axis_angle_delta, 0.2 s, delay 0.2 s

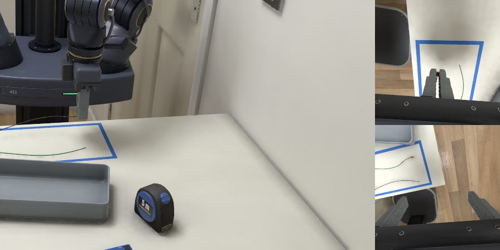R 471 -290 165, 0 0 -100, 0 -100 0, 110. L 451 65 57, 0 0 -100, 100 6 0, 5. Camera 1480 -38 616, -84 27 -48, 23 96 14

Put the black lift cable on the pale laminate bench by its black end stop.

right position: 0.0 0.0 0.0
left position: -0.1 0.8 -3.7; rotation: -0.41 -0.89 -0.17 0.2; gripper: 0.0
